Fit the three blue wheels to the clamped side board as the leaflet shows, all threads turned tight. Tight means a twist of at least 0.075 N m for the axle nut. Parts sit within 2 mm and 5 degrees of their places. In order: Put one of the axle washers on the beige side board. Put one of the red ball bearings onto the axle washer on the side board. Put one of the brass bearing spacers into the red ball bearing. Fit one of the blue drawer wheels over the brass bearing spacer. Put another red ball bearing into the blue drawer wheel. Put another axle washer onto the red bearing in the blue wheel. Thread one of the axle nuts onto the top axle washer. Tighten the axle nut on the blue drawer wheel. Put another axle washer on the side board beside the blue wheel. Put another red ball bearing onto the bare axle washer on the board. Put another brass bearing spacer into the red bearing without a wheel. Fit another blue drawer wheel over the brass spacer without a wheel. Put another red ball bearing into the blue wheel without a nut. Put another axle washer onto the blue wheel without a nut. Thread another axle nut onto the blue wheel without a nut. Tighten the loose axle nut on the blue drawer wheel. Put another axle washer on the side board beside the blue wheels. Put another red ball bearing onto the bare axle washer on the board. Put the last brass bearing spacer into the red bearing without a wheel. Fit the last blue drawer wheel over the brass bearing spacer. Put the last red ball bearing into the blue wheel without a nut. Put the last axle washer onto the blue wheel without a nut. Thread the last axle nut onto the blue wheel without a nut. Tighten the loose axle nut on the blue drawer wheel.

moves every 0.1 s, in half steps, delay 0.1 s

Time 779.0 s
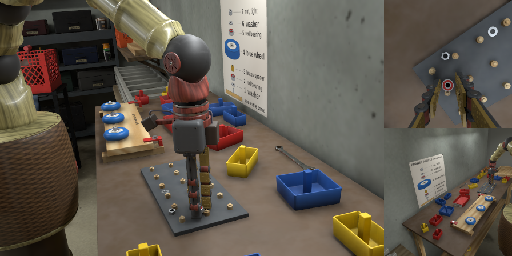C518 R492588402499600500520500598028e419468460

R496496502
hold
hold
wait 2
R492496502
R489496504
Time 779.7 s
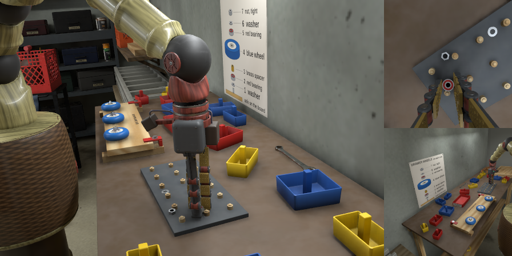C518 R492588402499600500520500598021e419468460

R490496503
hold
hold
R498496501500500500506
hold
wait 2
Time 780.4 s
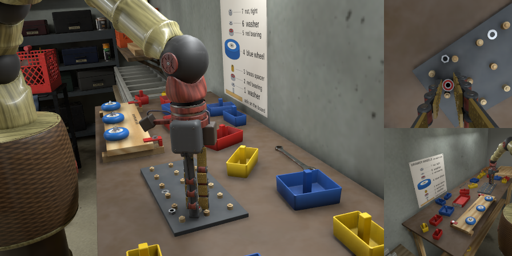C518 R491588403499600501520500598021e419468460

hold
hold
hold
hold
R496496502500500500488
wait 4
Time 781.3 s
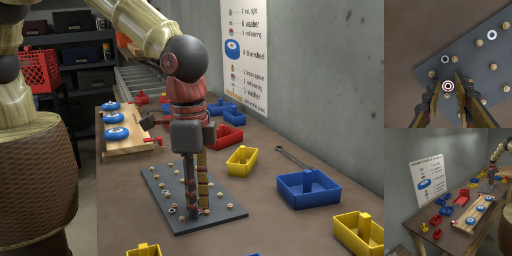C518 R491588403499600501520500598027e419467460

hold
hold
hold
R498496501499500498493
R498496501499500498504
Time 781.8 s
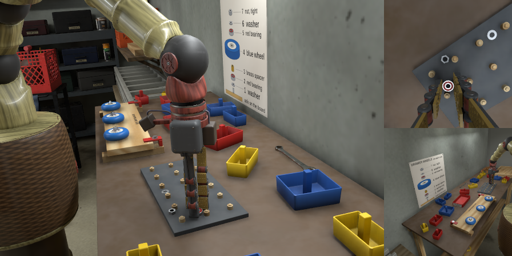C518 R491588403499600501520500598020e419468460

hold
hold
hold
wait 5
R496474500
R496448502
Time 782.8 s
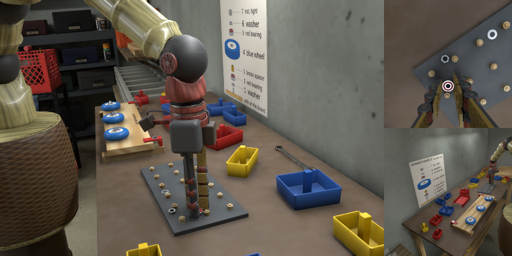C518 R491588403500600500520500598020e419467460

R493422508
R488414520
R478416542
R469428565503502501500
R459448584
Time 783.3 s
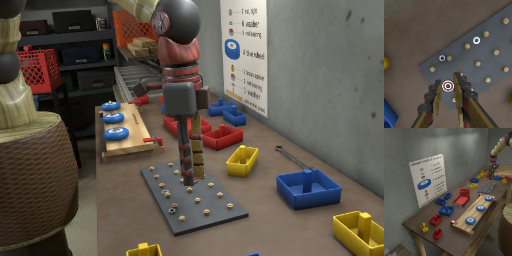C518 R489570407500600500520500598020e413456466

R456466595
R454484599501502502500
R452492599
R451496598
R454496599
